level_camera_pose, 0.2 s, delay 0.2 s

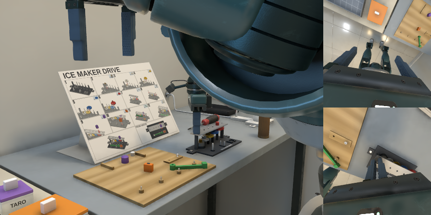R 109 304 1065, 0 100 -1, -1 1 100, 8. L -90 26 564, 0 100 0, 51 0 86, 110. Base. Camera 1226, 0 21 98, 100 1 0
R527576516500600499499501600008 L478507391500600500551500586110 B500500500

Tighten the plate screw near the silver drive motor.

R527576516500600499500501600023
